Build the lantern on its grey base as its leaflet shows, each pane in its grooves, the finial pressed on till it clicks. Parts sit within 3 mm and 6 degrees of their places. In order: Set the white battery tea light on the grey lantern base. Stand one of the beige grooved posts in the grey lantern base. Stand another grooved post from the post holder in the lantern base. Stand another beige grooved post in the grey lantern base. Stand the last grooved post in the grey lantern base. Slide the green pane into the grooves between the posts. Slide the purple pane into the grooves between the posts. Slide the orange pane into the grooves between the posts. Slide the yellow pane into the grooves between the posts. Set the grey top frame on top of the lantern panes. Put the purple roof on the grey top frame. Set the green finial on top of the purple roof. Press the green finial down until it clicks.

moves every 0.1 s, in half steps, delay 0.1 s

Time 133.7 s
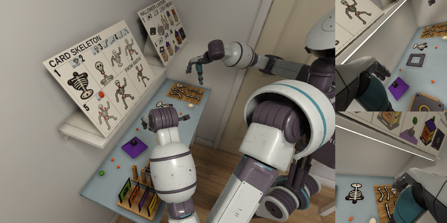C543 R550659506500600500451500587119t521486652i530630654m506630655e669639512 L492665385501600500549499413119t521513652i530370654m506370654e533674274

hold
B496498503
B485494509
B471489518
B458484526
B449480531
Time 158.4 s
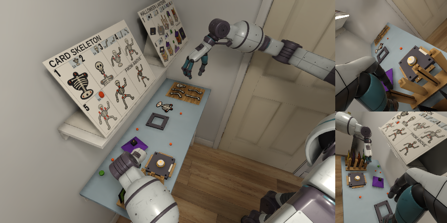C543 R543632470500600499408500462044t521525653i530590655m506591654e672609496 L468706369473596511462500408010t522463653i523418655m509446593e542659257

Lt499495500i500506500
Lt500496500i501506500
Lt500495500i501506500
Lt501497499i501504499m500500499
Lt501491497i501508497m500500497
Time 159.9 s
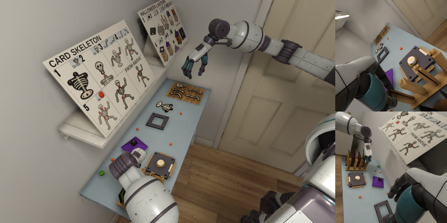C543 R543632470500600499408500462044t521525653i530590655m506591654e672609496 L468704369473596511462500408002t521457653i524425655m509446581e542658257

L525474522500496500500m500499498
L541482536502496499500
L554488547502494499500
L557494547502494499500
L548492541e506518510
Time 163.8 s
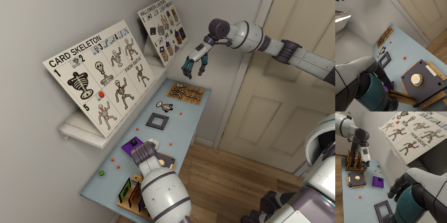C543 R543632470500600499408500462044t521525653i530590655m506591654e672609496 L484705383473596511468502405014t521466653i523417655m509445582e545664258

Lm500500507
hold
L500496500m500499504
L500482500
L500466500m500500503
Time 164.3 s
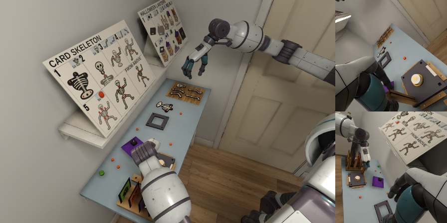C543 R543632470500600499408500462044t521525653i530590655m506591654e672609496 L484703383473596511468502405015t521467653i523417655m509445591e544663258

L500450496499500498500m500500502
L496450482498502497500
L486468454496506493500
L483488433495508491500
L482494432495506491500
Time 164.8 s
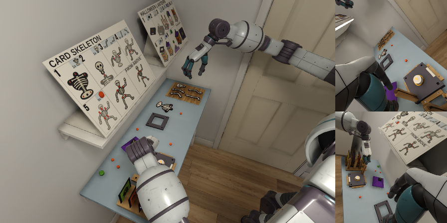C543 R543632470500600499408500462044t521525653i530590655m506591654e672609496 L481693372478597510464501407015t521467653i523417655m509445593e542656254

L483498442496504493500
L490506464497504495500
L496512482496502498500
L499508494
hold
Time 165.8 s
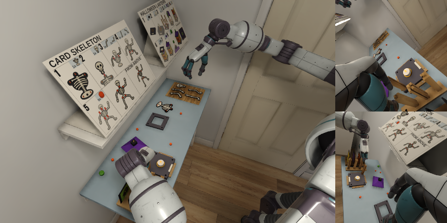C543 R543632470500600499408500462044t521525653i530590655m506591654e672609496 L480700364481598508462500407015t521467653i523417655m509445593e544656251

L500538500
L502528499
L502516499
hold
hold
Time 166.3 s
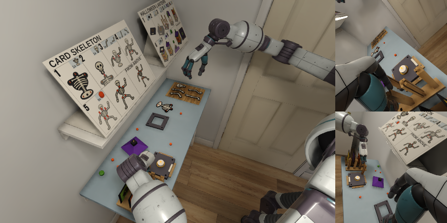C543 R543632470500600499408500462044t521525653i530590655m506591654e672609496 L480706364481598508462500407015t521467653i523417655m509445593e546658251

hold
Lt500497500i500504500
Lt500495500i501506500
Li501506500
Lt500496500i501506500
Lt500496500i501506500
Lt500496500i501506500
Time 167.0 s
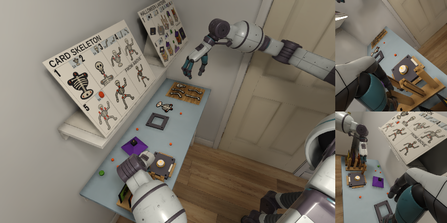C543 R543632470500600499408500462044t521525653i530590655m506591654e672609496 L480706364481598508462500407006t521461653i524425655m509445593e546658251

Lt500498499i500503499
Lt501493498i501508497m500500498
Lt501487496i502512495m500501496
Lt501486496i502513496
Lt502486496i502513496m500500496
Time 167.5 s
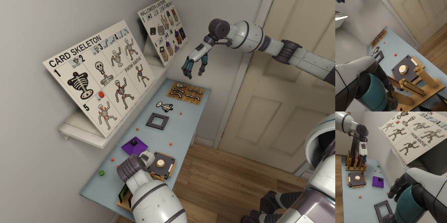C543 R543632470500600499408500462044t521525653i530590655m506591654e672609496 L480706364481598508462500407003t521460653i524427655m509446589e546658251

Lm500500496
Lm500500496
Lm500500496
hold
L500492500m500500496
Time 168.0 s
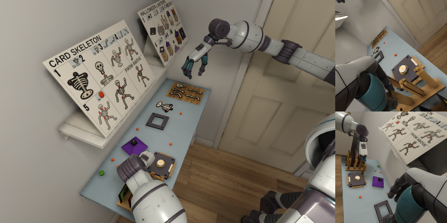C543 R543632470500600499408500462044t521525653i530590655m506591654e672609496 L480706364481598508462500407003t521460653i524427655m509446583e546658251

L500478500
L506468506500498500500m500499497
L517466513
L536470520502496499500
L556474531502494499500
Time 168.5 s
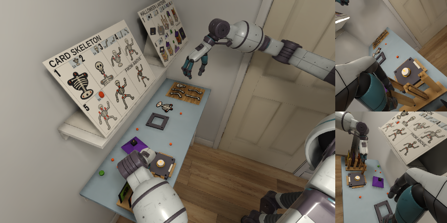C543 R543632470500600499408500462044t521525653i530590655m506591654e672609496 L482699366481598508463500407004t521460653i524427655m509445580e545656250

L574484532502496499500
L583494524503498501500
L582504516
L572506510
L551508507502500499500
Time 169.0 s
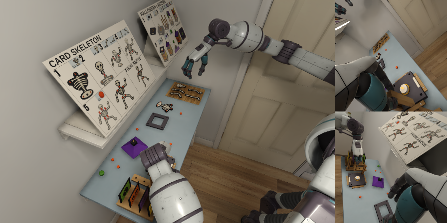C543 R543632470500600499408500462044t521525653i530590655m506591654e672609496 L502697372480598508466501406004t521460653i524427655m509445579e551659246

L531516505
L515516502
hold
hold
L500500500
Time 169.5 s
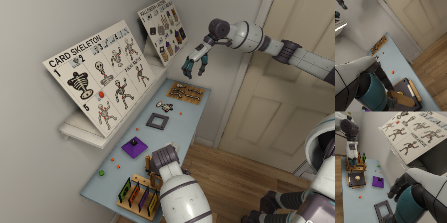C543 R543632470500600499408500462044t521525653i530590655m506591654e672609496 L508700373481598509466502406004t521460653i524427655m509445579e553660245

hold
L499502498
L498506497
L499510498
L499510498
L499510498
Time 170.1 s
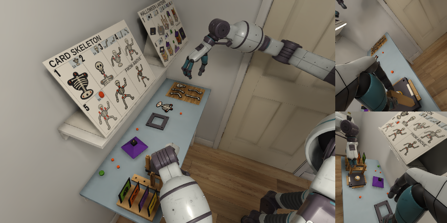C543 R543632470500600499408500462044t521525653i530590655m506591654e672609496 L508701373481598509466502406004t521460653i524427655m509445579e554661245

L500512500
L500512500
L500510500
L502510499
L502512499
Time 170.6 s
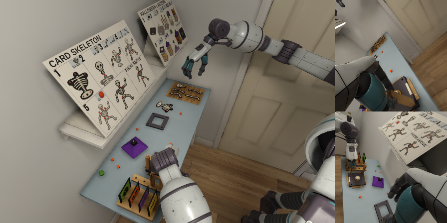C543 R543632470500600499408500462044t521525653i530590655m506591654e672609496 L508704373481598509466502406004t521460653i524427655m509445579e555662245

L499510498
L500500500
hold
hold
hold
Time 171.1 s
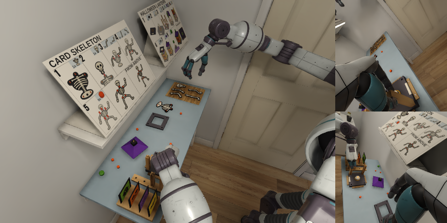C543 R543632470500600499408500462044t521525653i530590655m506591654e672609496 L508704373481598509466502406003t521460653i524427655m509445579e555662245

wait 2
Lt503489497i502511496m500499499
Lt501495499i501505499m500500499
Lt499500500i500499500m500501500
Lt500501500m500501501
Lt500501500
Li500499500
Lt500502500i499498500
Lt501506500i499492500m500500502
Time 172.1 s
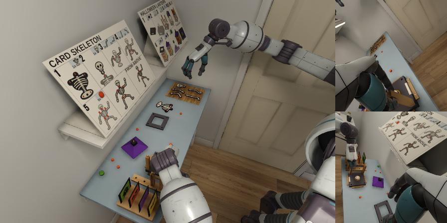C543 R543632470500600499408500462044t521525653i530590655m506591654e672609496 L508704373481598509466502406007t521462653i524424655m509445580e555662245

Lt501507500m500503505
Lt500504500m500501508
Lt500500501m500500506
Lt500499500m500500504
L500498500m500500503
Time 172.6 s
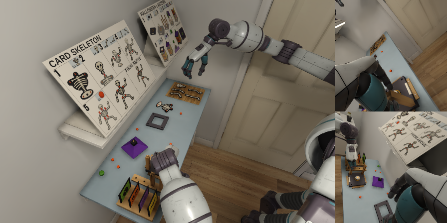C543 R543632470500600499408500462044t521525653i530590655m506591654e672609496 L508704373481598509466502406015t521467653i523417655m509447588e555662245

L500486500m500500503
L499470498m500500503
L494456494m499499502
L487448489497502499500m499499502
L466462474497504499500
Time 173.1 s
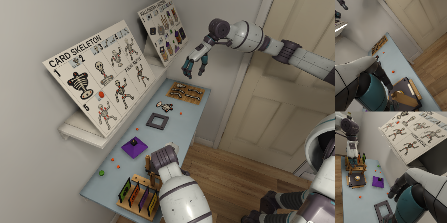C543 R543632470500600499408500462044t521525653i530590655m506591654e672609496 L506694371480598508465501406015t521467653i523417655m508446592e552658244

L439482458497506499500
L434496449
L440494455497504499500
L460500468
L478508483
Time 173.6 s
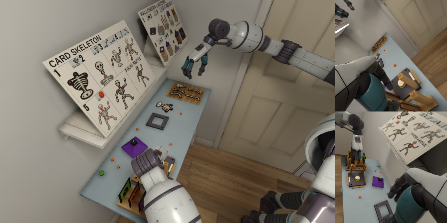C543 R543632469500600499408500462044t521525653i530590655m506591654e672609496 L492693360482598508462500408015t521467653i523417655m508446593e550653242

L491510494
L496504498
hold
hold
L500514500
L500528500
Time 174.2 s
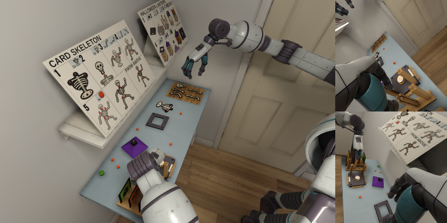C543 R543632470500600499408500462044t521525653i530590655m506591654e672609496 L491695359481598507462500407015t521467653i523417655m508446593e550654242

L501540497500502500500
L499542498
L499538498
L500528500
L502516499
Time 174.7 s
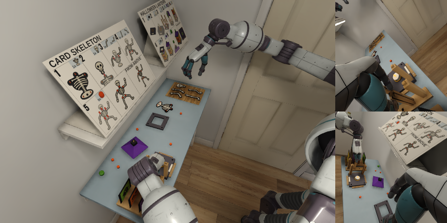C543 R543632470500600499408500462044t521525653i530590655m506591654e672609496 L491705359482598507461500408015t521467653i523417655m508446593e552658243

hold
hold
hold
Lt500499500i500503500
Lt500496500i500506500
Li500506500
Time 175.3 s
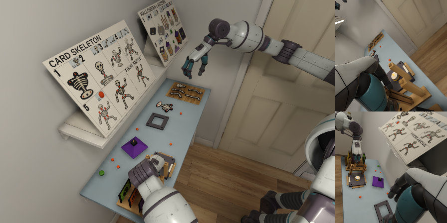C543 R543632470500600499408500462044t521525653i530590655m506591654e672609496 L491706359481598507461500408012t522466653i523420655m508446593e553658243

Lt500496500i501506500
Lt500496500i501506500
Li501506500
Lt500499500i500502499
Lt500496499i501506498m500500499
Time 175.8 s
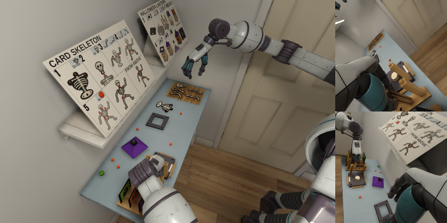C543 R543632470500600499408500462044t521525653i530590655m506591654e672609496 L491706359481598507461500408005t522462653i524426656m508446593e553658243

Lt501490497i502510496m501500496
Lt501486496i502514496
Lm500500496
Li502513496m500500496
Lm500500496
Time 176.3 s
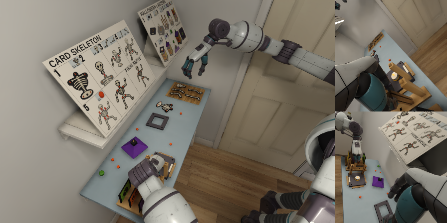C543 R543632470500600499408500462044t521525653i530590655m506591654e672609496 L491706359481598508461500408004t521461653i524428655m509446587e553658243

Lm500500496
hold
L500498500t502486496m500500496
L500484500
L500468504m500500497
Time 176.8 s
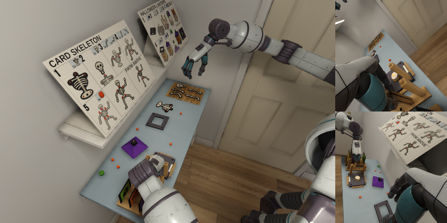C543 R543632470500600499408500462044t521525653i530590655m506591654e672609496 L491705359482598508461500408004t521461653i525428655m509446582e553658243

L503462524500498500500m500499498
L506464545
L508464570500496500500
L509464588
L507464596502496499500e455506565
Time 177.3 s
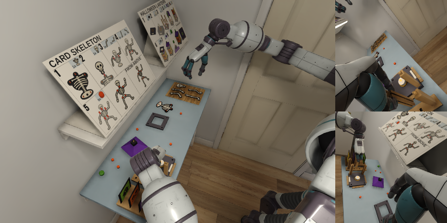C543 R543632469500600499408500462044t521525653i530590655m506591654e672609496 L493695373481598507463499407004t521461653i525428655m509445579e544654250

L504466598502494499500e461520575
L502486599503494501500
L501510598503496501500
L501532586
L501538572
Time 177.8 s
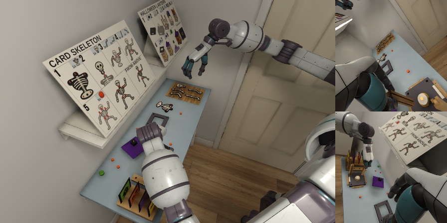C543 R543632470500600499408500462044t521525653i530590655m506591654e672609496 L493693399482598506467500406004t521461653i525428655m509445579e536662272

L502538546503500501500
L502532522
L502518508
hold
L499502498
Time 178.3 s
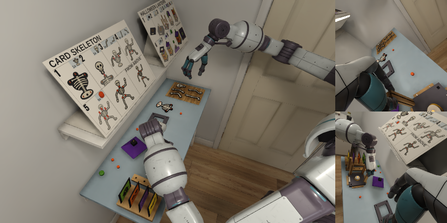C543 R543632469500600499408500462044t521525653i530590655m506591654e672609496 L494699406482598507467501406004t521461653i525428655m509445579e536666278

hold
hold
hold
L501502506500498500500
L502506511501498502500t503487496m500499499
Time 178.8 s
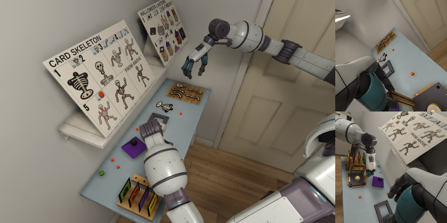C543 R543632470500600499408500462044t521525653i530590655m506591654e672609496 L494700406481598508467501405004t521461653i525428655m509445579e536667278

L502506508501498502500
L502502503
hold
hold
hold
L500502500500502500500
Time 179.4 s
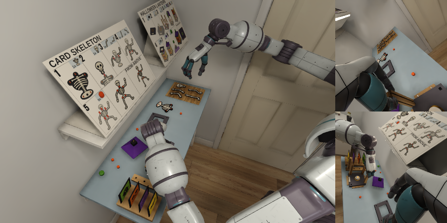C543 R543632470500600499408500462044t521525653i530590655m506591654e672609496 L494701408481598508468501405004t522461653i525428655m509444578e537667279

L502504499500504500500
L502508499
L500510500500502500500
L500510500
L500510500
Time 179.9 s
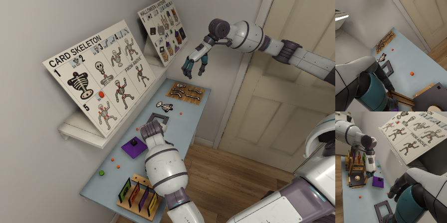C543 R543632470500600499408500462044t521525653i530590655m506591654e672609496 L494703407481598508466501406004t522461653i525428655m509444578e537668279

L500512500
L500510500
L500506500
hold
hold
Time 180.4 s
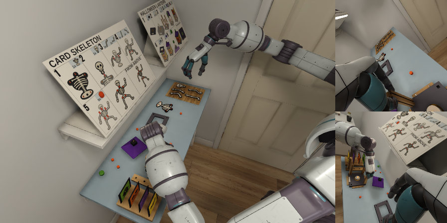C543 R543632469500600499408500462044t521525653i530590655m506591654e672609496 L494704407481598508466501406004t522461653i525428655m509444578e538668279

L500500500
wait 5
Lt502493498i501507498
Lt500499500i500501500
Lt500501500i500499500
hold
Lt500501500i500499500
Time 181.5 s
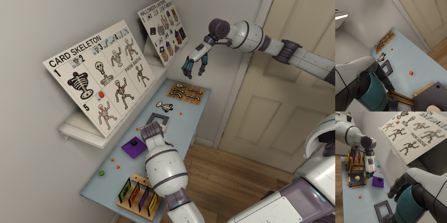C543 R543632470500600499408500462044t521525653i530590655m506591654e672609496 L494704407481598508466501406007t522463653i525426655m509444578e537668279

hold
Lt500504500i499496500
Lt500507500i498490499m500502504
Lt500506500i499492499m500504507
Lt500502500i499495500m500501506
Lt500499500m500500504
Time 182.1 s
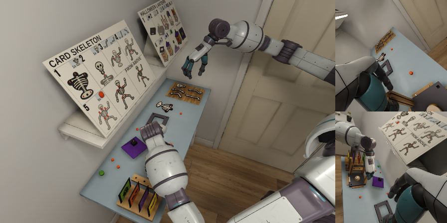C543 R543632470500600499408500462044t521525653i530590655m506591654e672609496 L494704407481598508466501406017t521469653i523417655m509446585e537668279

Lt500498500m500500503
L500492500m500500503
L500472500m500500503
L502456492m500500503
L505450474m500500503
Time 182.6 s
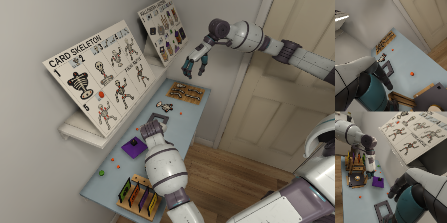C543 R543632470500600499408500462044t521525653i530590655m506591654e672609496 L494698406481598508466501406015t521467653i523417655m509447590e536666278

L509460445m500500503
L515476416500502500500
L519492400499504498500m500499502
L520496399499506498500e535472411
L520496401e558518434
